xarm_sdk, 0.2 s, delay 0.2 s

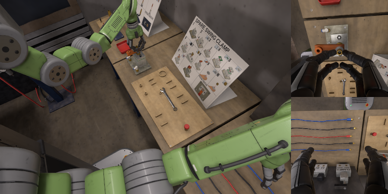R 561 -319 270, 0 0 -100, 0 100 0, 126, tips 18 -74 147, 18 74 147, -18 74 147, -18 -74 147. L 546 452 146, 0 0 -100, 100 -10 0, 14, tips 18 15 146, 18 -15 146, -18 -9 144, -18 8 144. Base. Camera 299 -316 817, 15 53 -83, 88 -46 -14
right.set_servo_cartesian([561.0, -319.4, 269.6, -179.9, -0.1, 180.0])
right.set_gripper_position(850)
right.move_thumb(18.4, -73.8, 146.7)
right.move_index(18.4, 73.7, 146.7)
right.move_middle(-18.4, 73.7, 146.7)
right.move_ring(-18.4, -73.7, 146.7)
left.set_servo_cartesian([545.7, 452.0, 146.1, -179.8, 0.2, 84.5])
left.set_gripper_position(94)
left.move_thumb(18.3, 14.7, 145.9)
left.move_index(18.4, -15.3, 145.7)
left.move_middle(-18.4, -9.0, 144.1)
left.move_ring(-18.4, 8.3, 144.2)
base.move(0.0, 0.0, 0.0)

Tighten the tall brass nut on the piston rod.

right.set_servo_cartesian([561.0, -319.4, 269.7, -179.9, -0.2, 180.0])
left.set_servo_cartesian([561.7, 458.7, 146.7, -179.9, 0.1, 141.5])
left.set_gripper_position(113)
left.move_thumb(18.3, 16.9, 146.9)
left.move_index(18.4, -16.2, 146.6)
left.move_middle(-18.4, -15.0, 146.1)
left.move_ring(-18.4, 15.3, 146.2)
base.move(-0.1, -0.1, 0.0)
